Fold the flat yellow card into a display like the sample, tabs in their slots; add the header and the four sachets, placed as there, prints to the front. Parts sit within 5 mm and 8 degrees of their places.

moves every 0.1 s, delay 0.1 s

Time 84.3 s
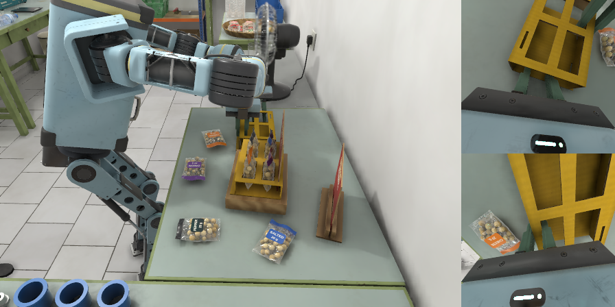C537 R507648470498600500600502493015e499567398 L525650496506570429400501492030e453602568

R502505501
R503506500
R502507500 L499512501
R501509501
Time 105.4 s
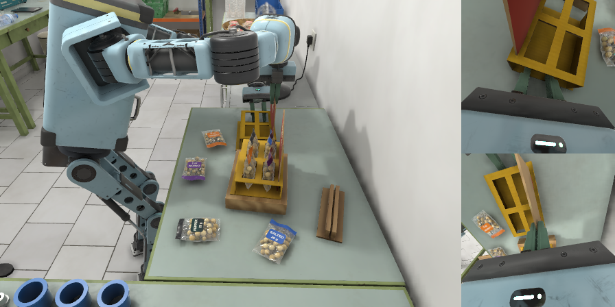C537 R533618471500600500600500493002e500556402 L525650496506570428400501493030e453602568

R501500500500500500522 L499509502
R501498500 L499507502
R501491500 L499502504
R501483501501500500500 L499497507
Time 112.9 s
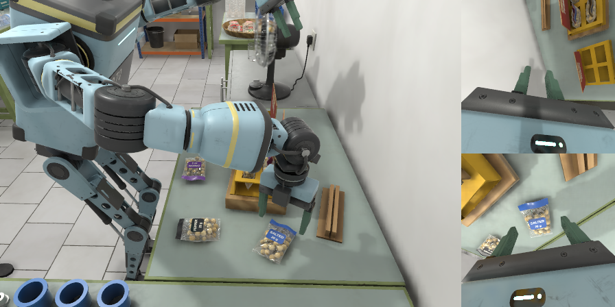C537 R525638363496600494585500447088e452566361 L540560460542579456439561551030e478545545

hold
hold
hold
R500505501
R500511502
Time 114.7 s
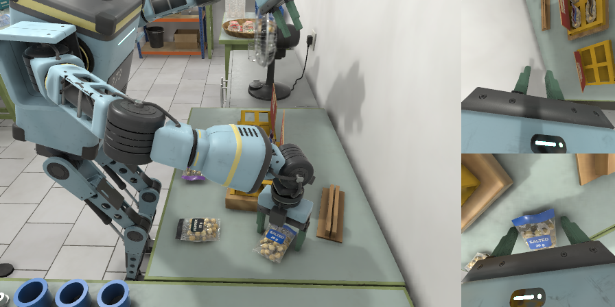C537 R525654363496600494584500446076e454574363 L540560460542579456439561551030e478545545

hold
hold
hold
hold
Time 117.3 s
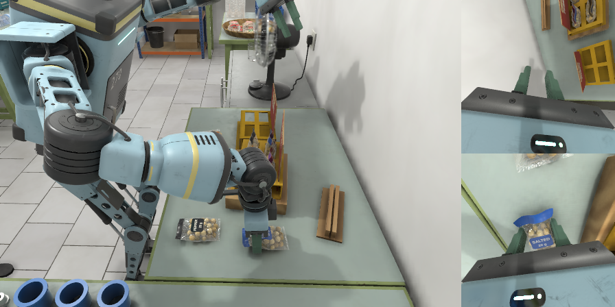C537 R511653361507600499503500600047e436572348 L540560460542579456439561551030e478545545

hold
hold
hold
R501501499501500500540
R501501499501500500540e502497501
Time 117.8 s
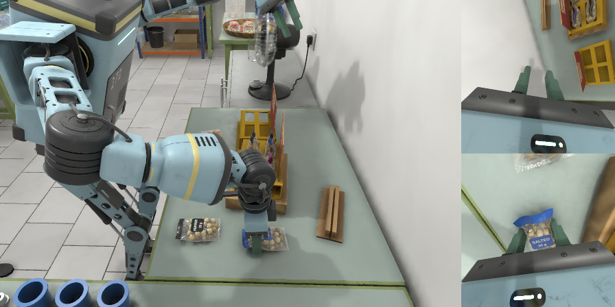C537 R511653361507600499503500600047e436572348 L540560460542579456439561551030e478545545

R500500500500500498534
R501499500499500496500
R500500499499500489500
R501499499500500482500
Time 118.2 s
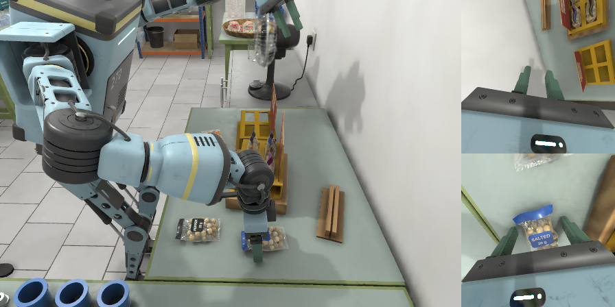C537 R512653361512599499503500600088e433572347 L540560460542579456439561551030e478545545

R501499498500500477500
R502498499499500475500
R502498500499500475500
R501499500499500475500
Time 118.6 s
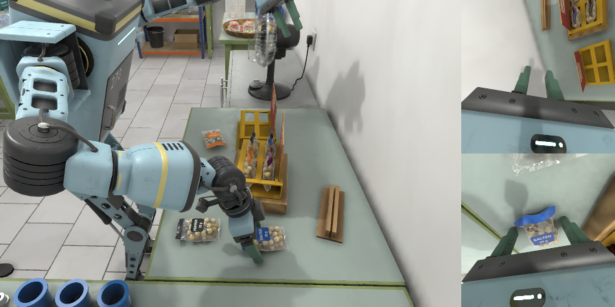C537 R512652361544590498503500600088e419573341 L540560460542579456439561551030e478545545

R500500500500500480500
R500500500500500485500
R501500500
R501501500500500498500
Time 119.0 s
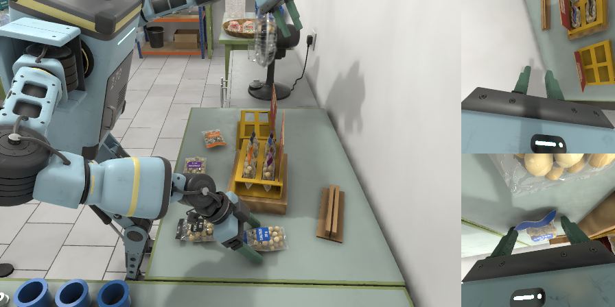C537 R512652361567575498503499600087e412574339 L540560460542579456439561551030e478545545

hold
hold
R500501500500500500460
hold
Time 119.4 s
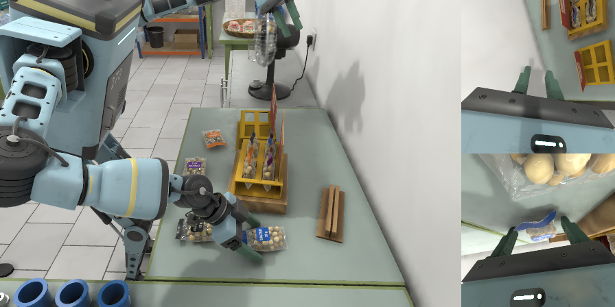C537 R512652361567574498504499600087e412574339 L540560460542579456439561551030e478545545

hold
hold
hold
R501501500500500500497
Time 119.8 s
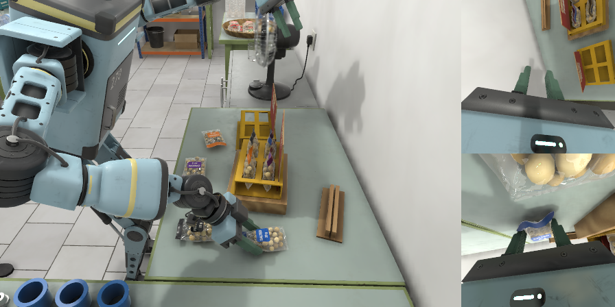C537 R512652361567574498503499600048e412574339 L540560460542579456439561551030e478545545

hold
hold
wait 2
R500496500
R500490499
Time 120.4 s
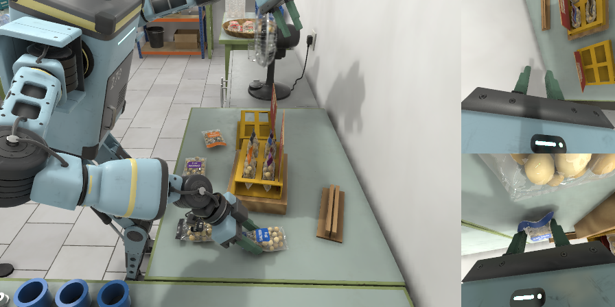C537 R512652361567574498503499600046e412574339 L540560460542579456439561551030e478545545

R498480499501503501500
R493472499501508503500
R484463501502516508500
R477458503503525512500
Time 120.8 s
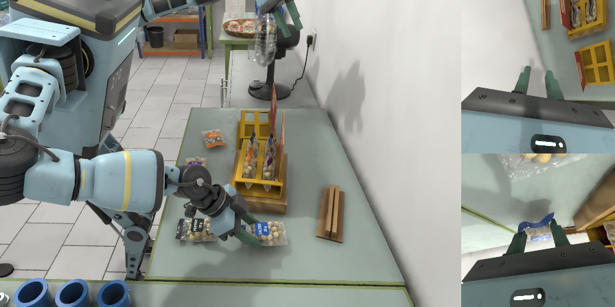C537 R510643361564576493512499599046e408571338 L540560460542579456439561551030e478545545

R474456510505532515500
R473458519508536517500
R477462529510537517500e535487508
R482466538512538515500e542484512
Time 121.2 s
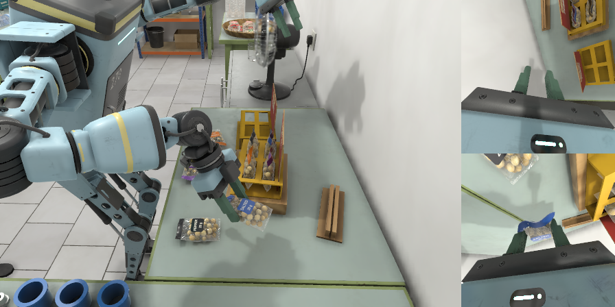C537 R499624366538590477556497583046e415567340 L540560460542579456439561551030e478545545

R488471546514538513500
R492477553516538512500
R496482559517538509500
R501484563518537506500e535492519
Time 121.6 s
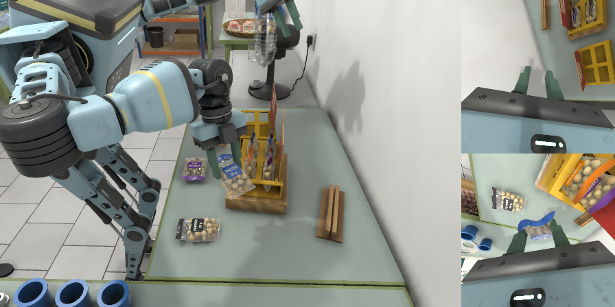C537 R494613387509598485592498539046e432563347 L540560460542579456439561551030e478545545

R504488565519536504500e530494518
R507490566519536502500e526496517
R509492565518536499500e522498516
R512493565518535496500
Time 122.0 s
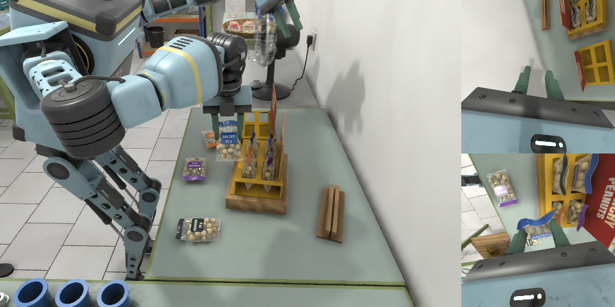C537 R495608411502600506600499493046e442561352 L540560460542579456438560551030e478545545

R514497565517535493500
R517500563516534491500
R520502561515533490500e524502523
R522504558513533489500e528500530
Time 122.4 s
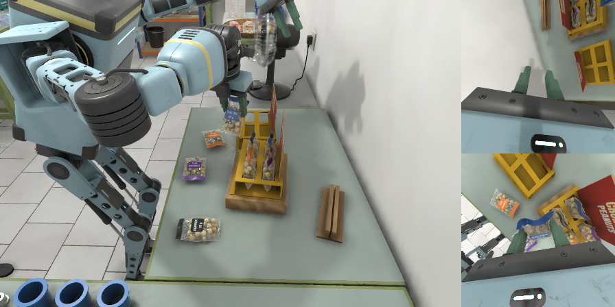C537 R501606438518595525583498444046e451562360 L540560460542579456439561551030e478545545

R525508556511533487500
R527511555510532485500
R530515553508531484500
R532517549506531484500
